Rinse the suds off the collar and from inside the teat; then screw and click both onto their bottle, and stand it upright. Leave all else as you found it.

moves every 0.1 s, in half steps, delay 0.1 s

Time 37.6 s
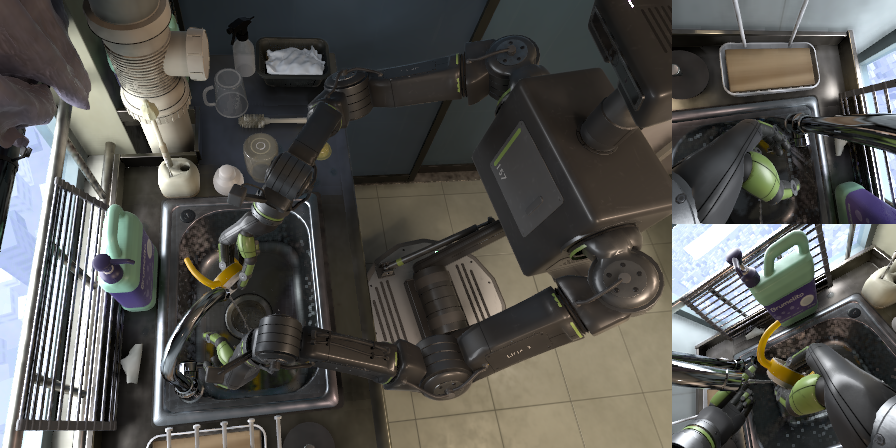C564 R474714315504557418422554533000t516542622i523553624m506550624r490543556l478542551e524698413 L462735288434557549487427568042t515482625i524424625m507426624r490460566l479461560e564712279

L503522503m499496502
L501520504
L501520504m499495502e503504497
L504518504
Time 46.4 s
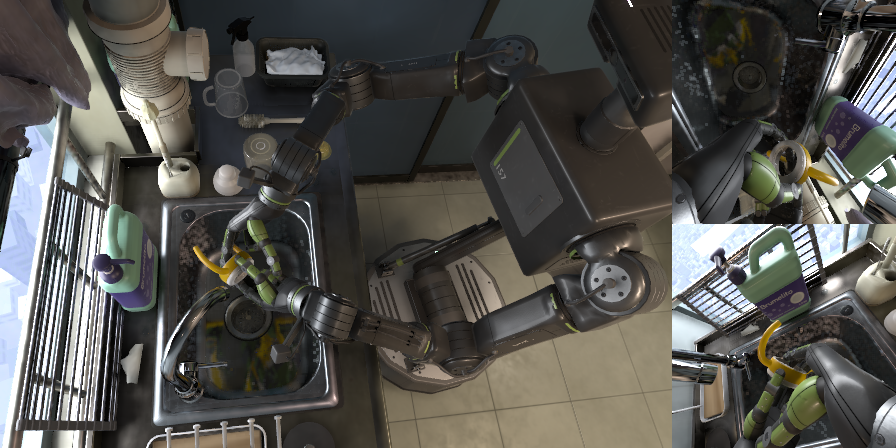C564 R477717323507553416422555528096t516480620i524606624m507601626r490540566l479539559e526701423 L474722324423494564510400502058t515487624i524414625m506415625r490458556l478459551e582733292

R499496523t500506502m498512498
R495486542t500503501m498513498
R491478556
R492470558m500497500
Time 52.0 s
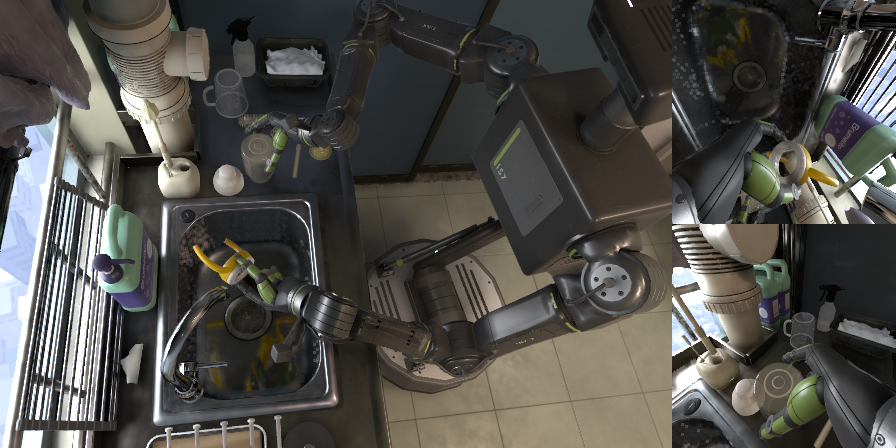C564 R476730399443578476461500592089t515492624i524603625m506588625r490541566l479539559e539690459 L474721324423494564510401502058t515488624i524415625m506416625r490457556l478459551e581733292

Rm500495500
Rm500495500
Rm500495500
Rt500507502i500498501m500498500
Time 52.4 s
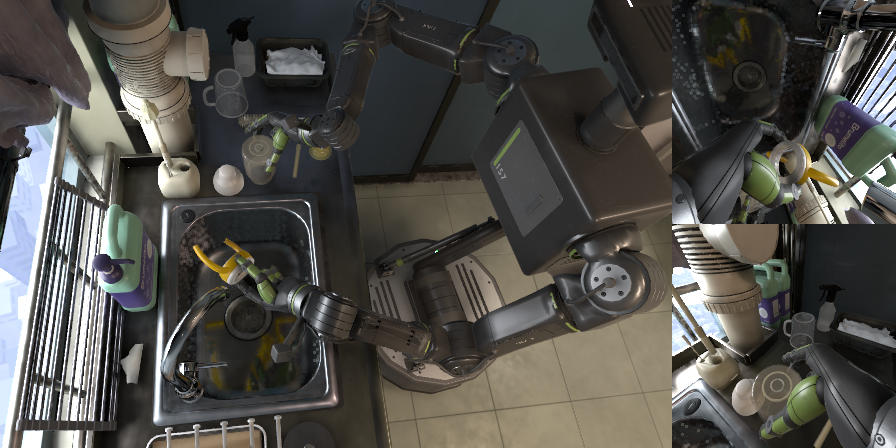C564 R476730399443578476461500592087t515491624i524603625m506583625r490541566l479539559e539690459 L474721324423494564510401502058t515488624i524415625m506416625r490457556l478459551e581733292

Rt500522503i499491502m500492498r500500498l500500498
Rt501537502i499484503m500486496r500500497l501500497
Rt501537501i499484503m500481495
Rt500530499i500488501m500476494r500500497l501501497
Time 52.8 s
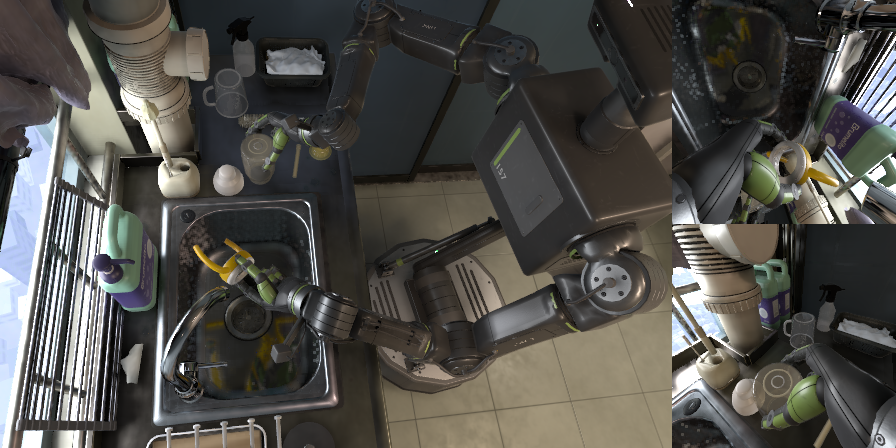C564 R476730399443578476461500592071t516503626i523592628m506586625r490541564l479539557e539690459 L474721324423494564510401502058t515488624i524415625m506416625r490457556l478459551e581733292

Rt499529499i500492501m500474494r500500497
Rl500500498
Rt498530499i500495501m499475494r500500497l500500498
hold
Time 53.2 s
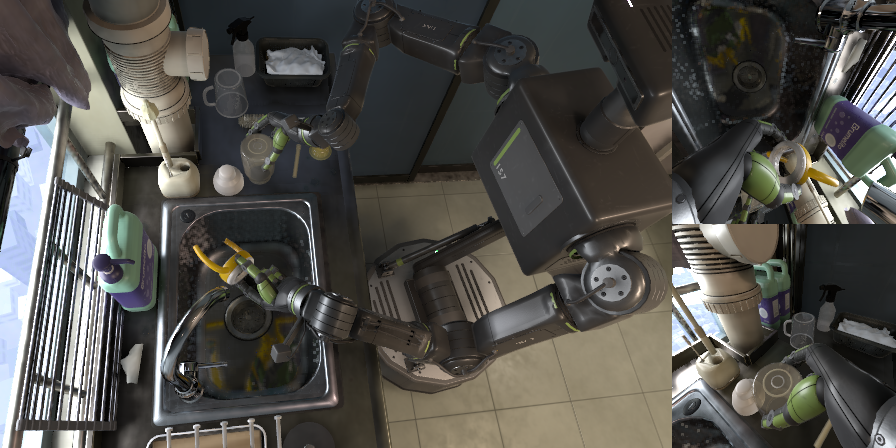C564 R476730399443578476461500592070t516502626i523589628m507585625r490540561l479540554e539690459 L474721324423494564510401502058t515488624i524415625m506416625r490457556l478459551e581733292

R501494499r500501497l500501498
R501476499
R501456499
R503448497t500530499i499493500m500476494r499501498l500501499 L510494499
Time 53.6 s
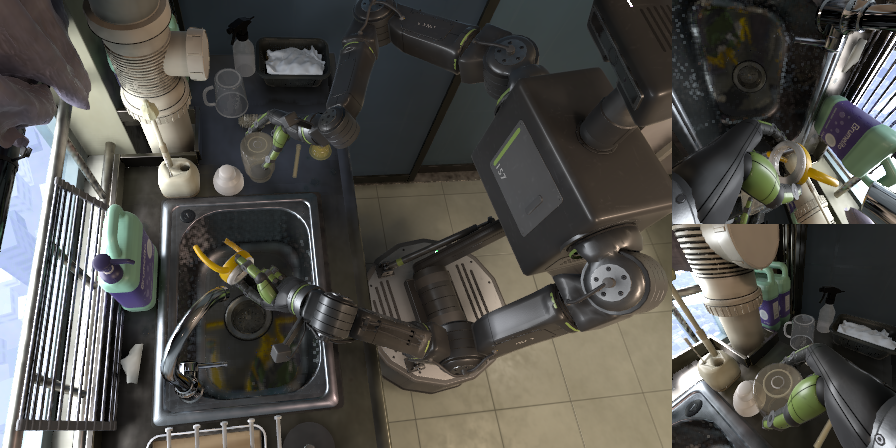C564 R476726399443578476461500592071t515502626i523590628m506585625r491541558l479540552e538688459 L473721324423494564510401502058t515488624i524415625m506416625r490457556l478459551e581733292

R503450497499500499500 L518490500499504499500
R503458495489504491500 L537482502496508496500
R505466488477508480500 L551474506495512494500
R507480481462510467500i500496501r500501499 L552476507496514496500
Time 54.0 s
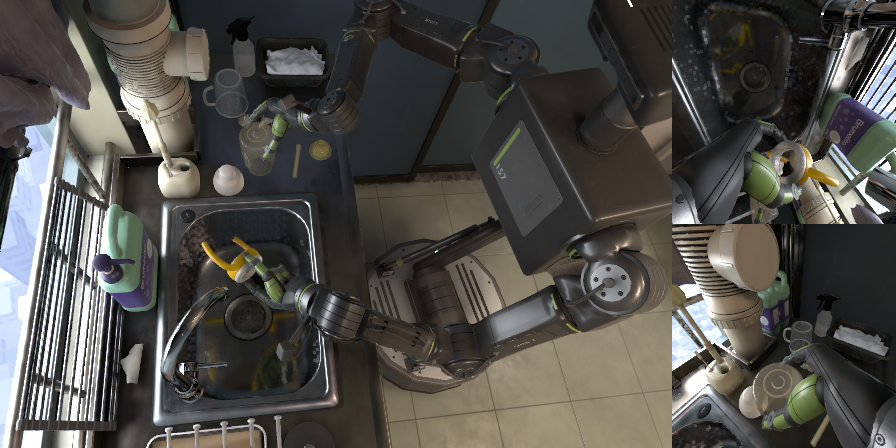C564 R476718399446580473463507593070t515502626i523588628m506585625r490542556l478541551e538685459 L479719325426496567508400503058t515488624i524415625m506416625r490457556l478459551e582734290

R510494475450512459500 L544480507496512496500
R511502474443516454500 L537482505497510497500e502496482
R513504472442516456500 L534482505497510497500
R514504474442514458500 L537484505497510497500
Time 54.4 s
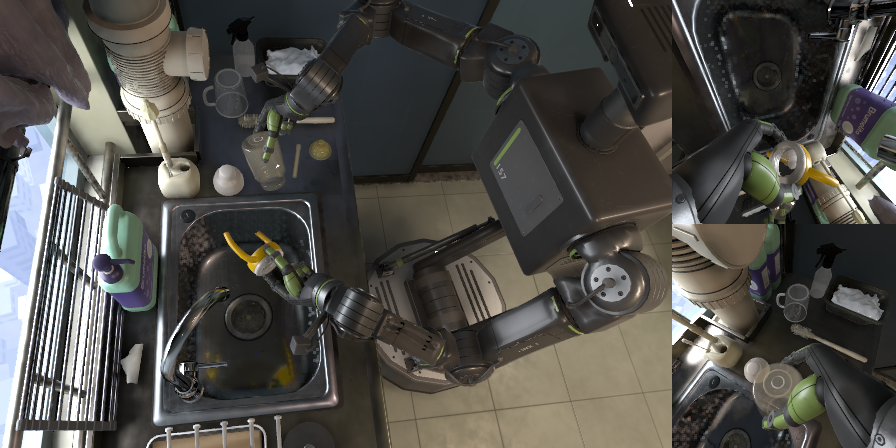C564 R479718391470576443484555582071t515502626i523590628m506585625r490543556l478541551e538685460 L489715327432501573505400506058t515488624i524415625m506416625r490457556l478459551e584734286

R516502475439514461500 L539482508496512498500
R515496481436514464500 L542480508496512498500e501494475
R514492485435512466500 L543480510497512497500e501488462
R512488492435508466500 L543480510497514497500e500490470
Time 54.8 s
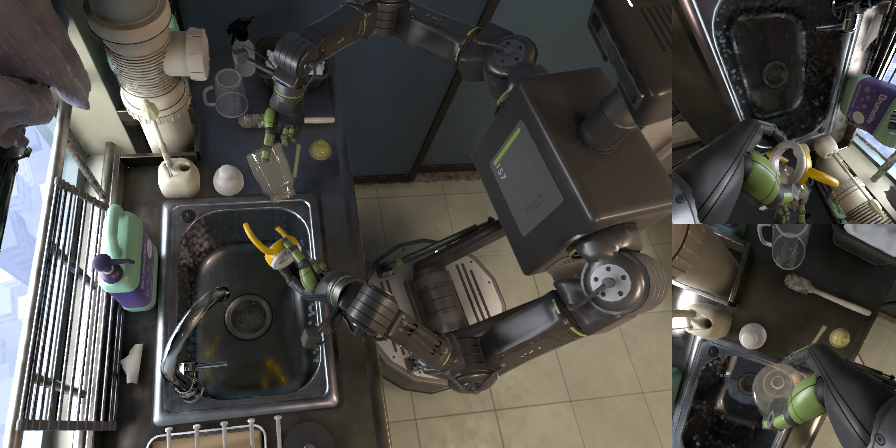C564 R482718387480554418507584554071t515502626i523590628m506585625r490543556l478541551e542687464 L496712329438504578504400508058t515488624i524415625m506416625r490457556l478459551e585733283

R509488495437506465500 L543480512497514497500e499492484
R509488492445504468500 L549478516497516497500e498496491
R514490482456502475500 L553478517497518497500
R522490467474500486500 L542482511499514499500
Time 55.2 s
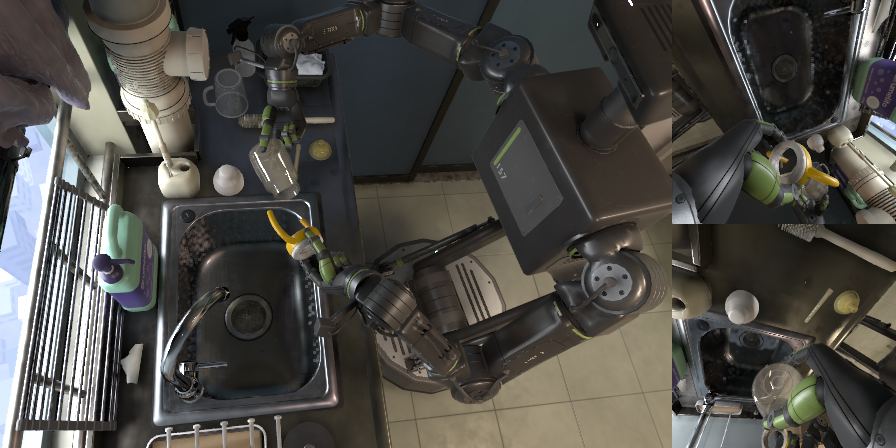C564 R485714384486516402533594511071t515502626i523590628m506585625r490543556l478541551e548692468 L508708333448508585502401510058t515488624i524415625m506416625r490457556l478459551e585732279

R527490458 L527488506497508500500
R528492451 L513494502
R528492451 L506496500500502500500
R524492460
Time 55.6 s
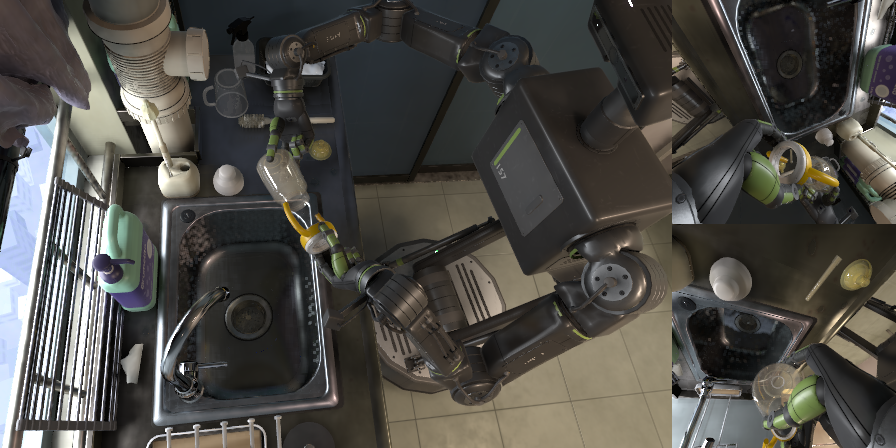C564 R489713375486512402535593507071t515502626i523590628m506585625r490543556l478541551e548694467 L511706334451509587502401512058t515488624i524415625m506416625r490457556l478459551e585731278

R517494474
R509496486
hold
hold
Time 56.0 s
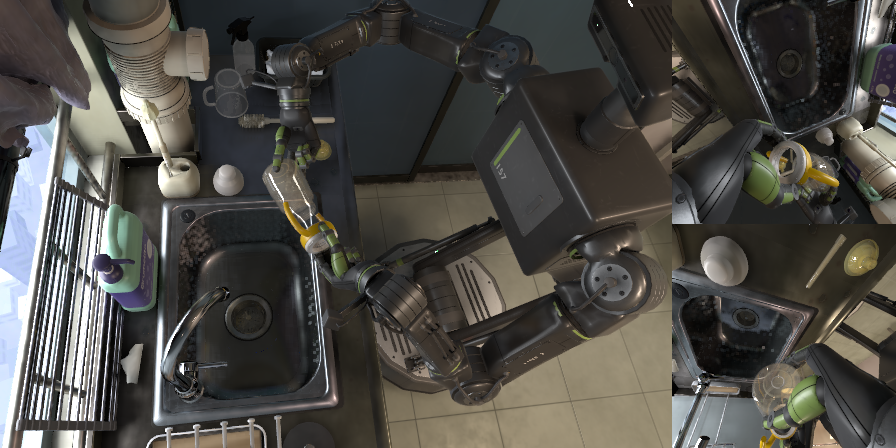C564 R492712371486512402535593507071t515502626i523590628m506585625r490543556l478541551e547694466 L511706334451509587502401511058t515488624i524415625m506416625r490457556l478459551e584731278

hold
hold
hold
L503498497
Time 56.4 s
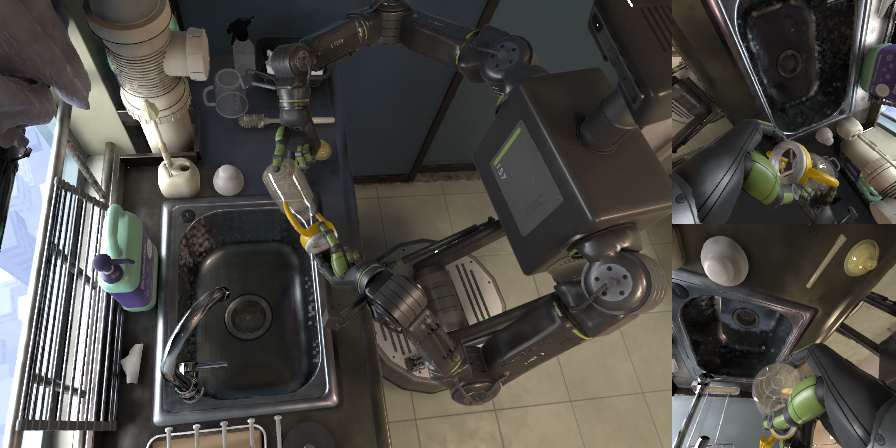C564 R492712371486512402535593507071t515502626i523590628m506585625r490543556l478541551e547694466 L511706334451509587502401511058t515488624i524415625m506416625r490457556l478459551e584731278

hold
hold
hold
R511492488503502500500 Lt502464491
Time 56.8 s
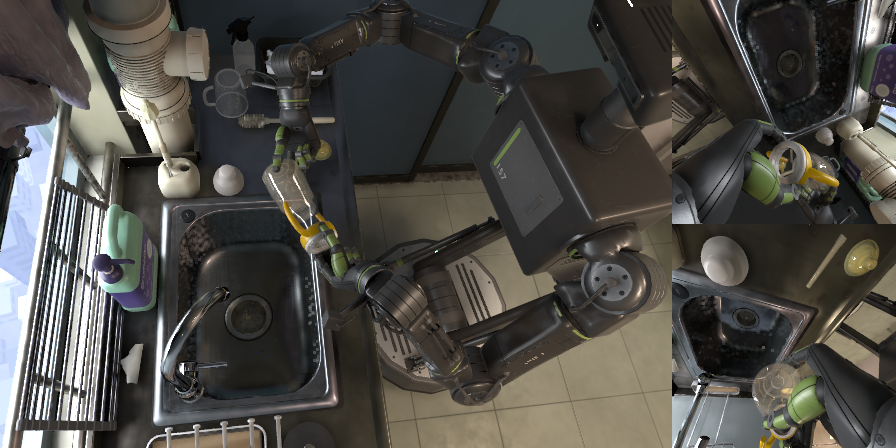C564 R492712371486512402535594507071t515502626i523590628m506585625r490543556l478541551e547694466 L511706334451509587502401511058t515488624i524415625m506416625r490457556l478459551e585731278

R520486477505502503500
R523482472508504503500
R521484473508506503500
R523486474507506502500
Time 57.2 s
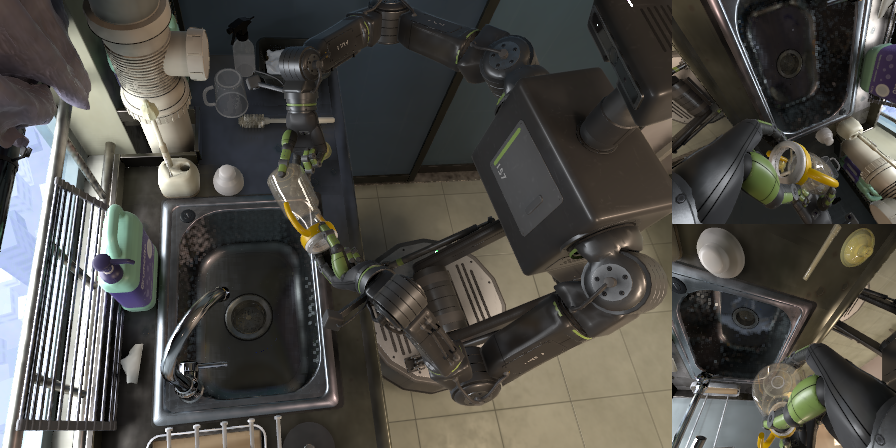C564 R495710367484517403533594510071t515502626i523590628m506585625r490543556l478541551e546693465 L511706334451509587502401511058t514488624i524415625m506416625r490457556l478459551e585731278

R523488474504506502500
R515494484
R507496493501502501500t500529499i500493500m499476495
hold
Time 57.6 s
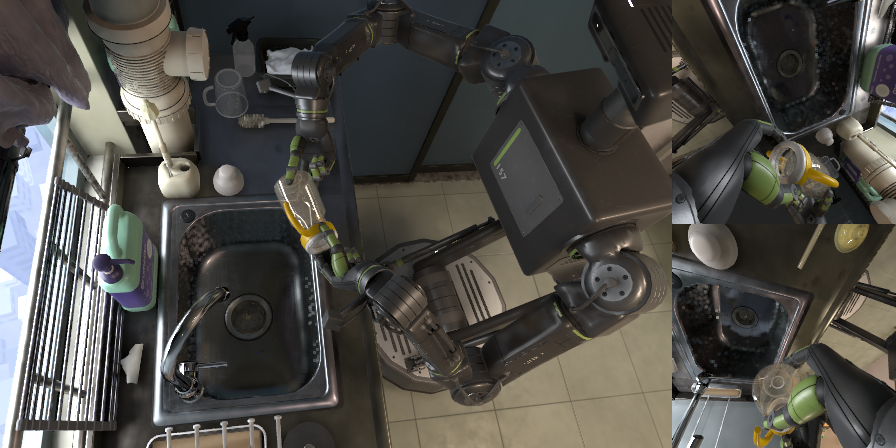C564 R498709363480519404533594512071t515502626i523590628m506585625r490543556l478541551e545693464 L511706334451509587502401511058t514488624i524415625m506416625r490457556l478459551e585731278

hold
R505496493503502500500
R508494488i500496501
R508494488501502501500
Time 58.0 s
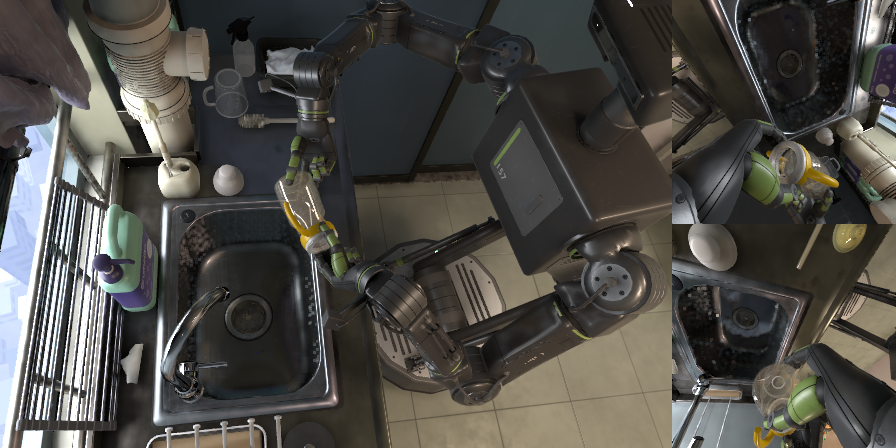C564 R498708362479520404532594513070t515501626i523588628m506585626r490543556l478541551e544693464 L511706334451509587502401511058t514488624i524415625m506416625r490457556l478459551e585731278

R508496491
R509496495
R510496499
R507496499499496499500
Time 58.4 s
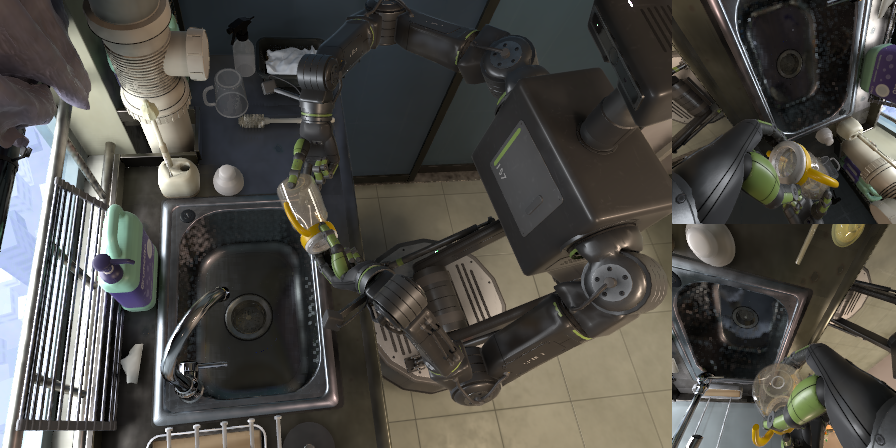C564 R499708361478521405532594513071t515501626i523589628m506585626r490543556l478541551e544693463 L511706334451509587502401511058t514488624i524415625m506416625r490457556l478459551e585731278

R501498499496494498500
R496498496494492500500
R492498494494492500500
R491500492495494497500
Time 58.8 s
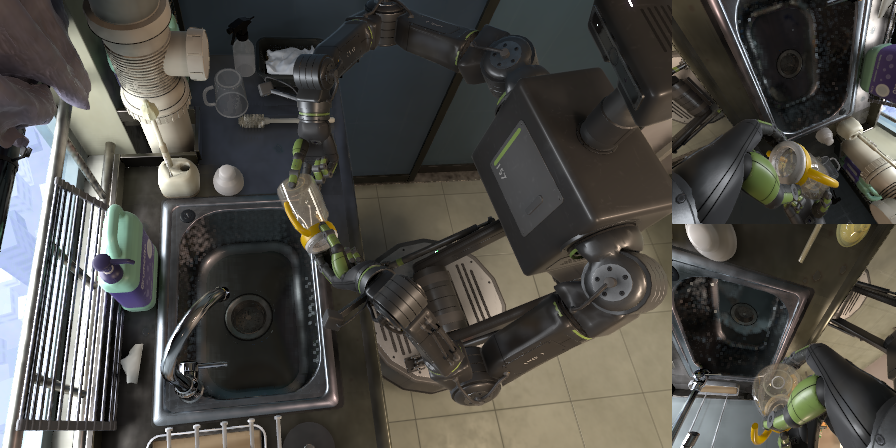C564 R499708360482518403532594512071t515501626i523589628m506585626r490543556l478541551e544693463 L511706334451509587502401511058t514489624i524415625m506416625r490457556l478459551e585731278

R493504493495494497500
R498504494494494500500 Lt504463491
R500504494497496500500
hold
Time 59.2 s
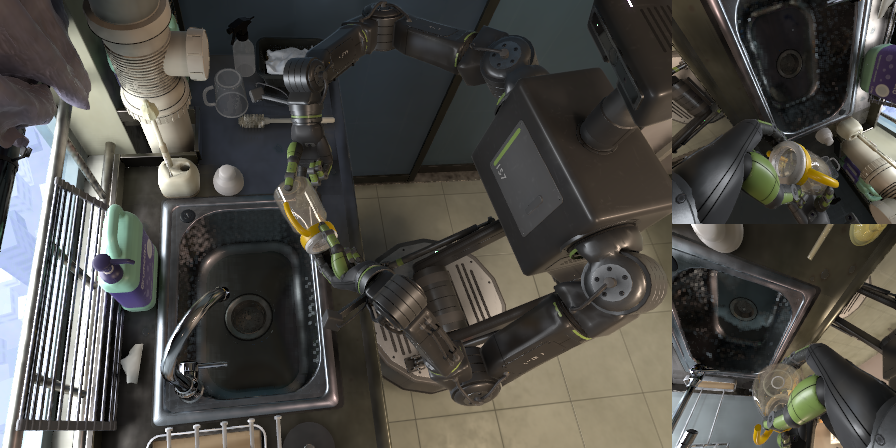C564 R498709359487515402533594510071t515501626i523589628m506585626r490543556l478541551e543695461 L511706334451509587502401511058t514489624i524416625m506416625r490457556l478459551e584731278

hold
hold
R506496492
R509496486 L501498499500500503500
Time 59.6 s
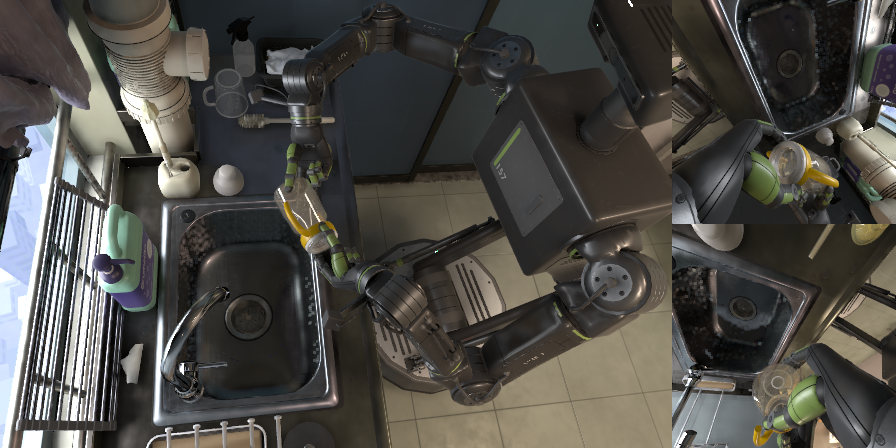C564 R498709359488515402534594510071t515501626i523589628m506585626r490543556l478541551e543695461 L511706334451509587502401511058t515489624i524416625m506416625r490457556l478459551e585731278

R511496485 L503498497495502510500
R508496488t499528500i499494501m500477495 L504498499489504523500
R506496492 L504498499478504544500
L504500502468506563500t502461490i499522497m500521495
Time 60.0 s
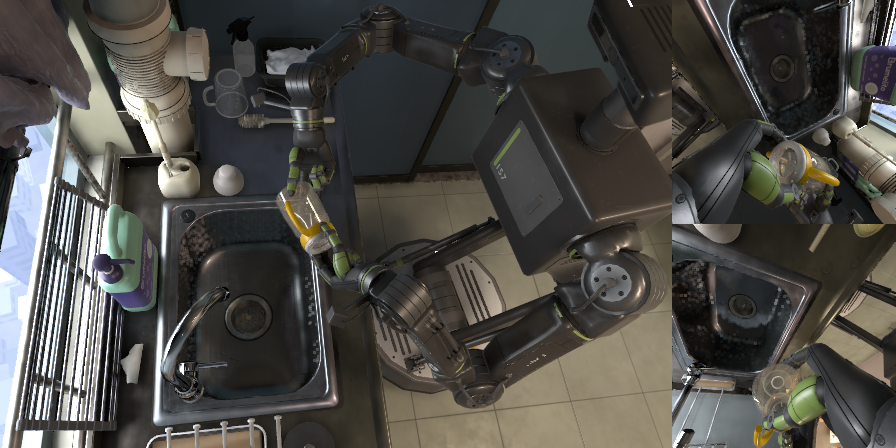C564 R499709356487515402533594510071t515501626i523590628m506585626r490543556l478541551e542696460 L511706334452508587514402517058t516489624i524415625m506417625r490457556l478459551e586732277

L504500502460510581500
L504500502452512594500
L504500502449512599500e587518468
L503500503449512602500
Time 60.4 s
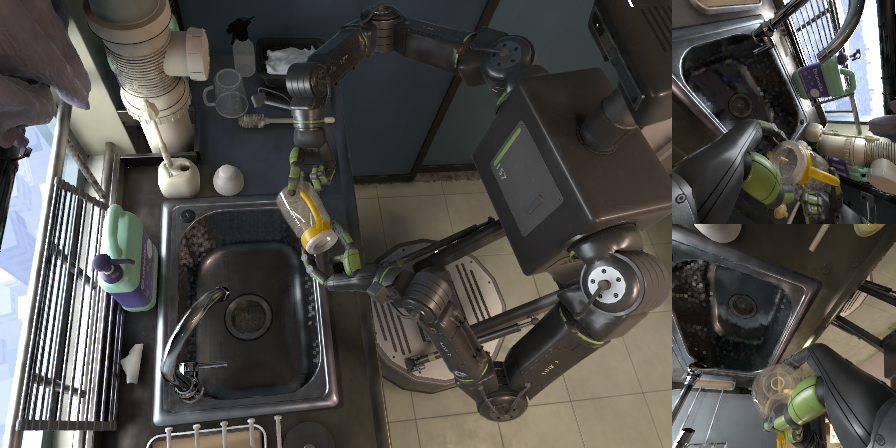C564 R499709356487515402533594510072t514500626i523589629m506584626r490543556l478541551e542696460 L511707334453508588566437541057t517489624i524416625m506417625r490457556l478459551e599736272

L503500503449512602500e573504470
L504502504450510601500
Rt502530500m500479495 L504502504450512601500
L503502503450512601500
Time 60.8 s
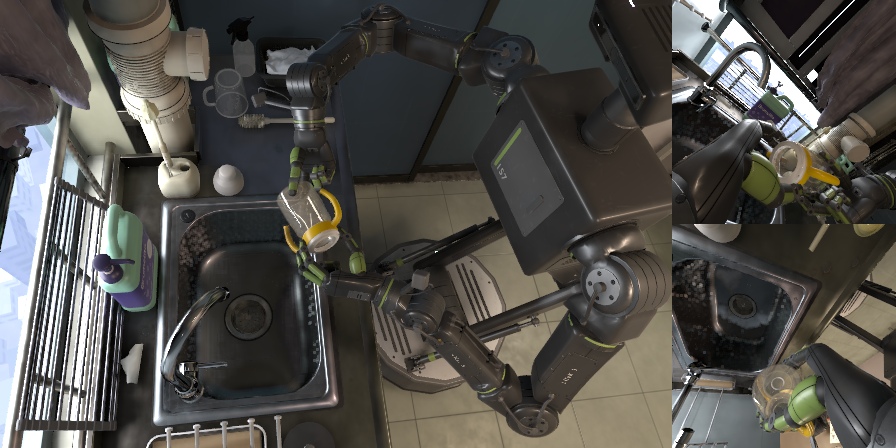C564 R499709356487515402533594510071t513500626i523589629m506584626r490543556l478541551e542696460 L511707334454509588589513545057t517489624i524416625m506417625r490457556l478459551e614737266

L503502503450514601500
Rt504529500 L503502503447514600500e465488491
L503502503447514600500
L501502504449514599500
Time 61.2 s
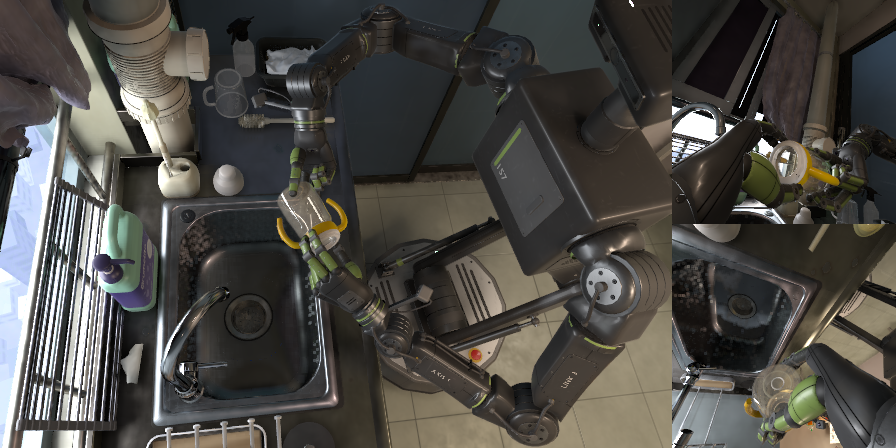C564 R500709356488515402533594510071t513500626i523589629m507584626r490543556l478541551e542696460 L510708333455510589555581519057t517489624i524416625m506417625r490457556l478459551e612735262

L500502503449514599500
Rt505529500m499478495 L500502503447514600500
L501502501447514600500
L501500501448514598500
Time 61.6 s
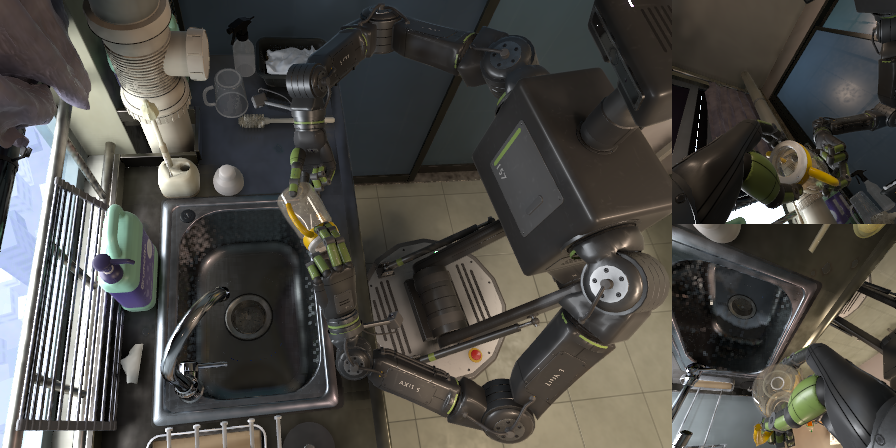C564 R500710356488516402533594511071t513501626i523589629m507585626r490543556l478541551e542696460 L510707333454511588487597481057t516489624i524416625m506417625r490457556l478459551e599731263

Rt507529500i499493500 L501500501446514599500
L501500501447512600500
L501498501449512599500
Rt506528500i499495501m498476495 L501498501449514596500
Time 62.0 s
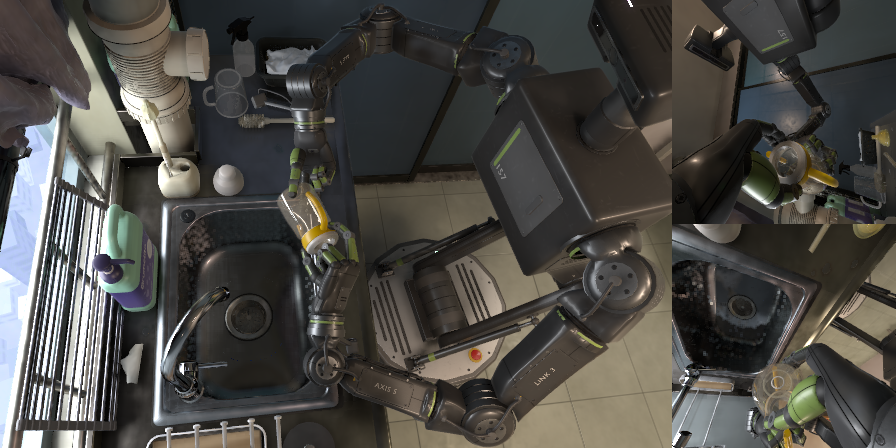C564 R500710356488516402533594511070t514502626i523588628m507586626r490543556l478541551e542696460 L509707334453512587427550453057t515489624i524416625m506417625r490457556l478459551e585721262

L503496500448514598500
L504496502449512596500
Rt505527500i499490501 L504498502451512592500t504460490i498521497
L504498502455512585500
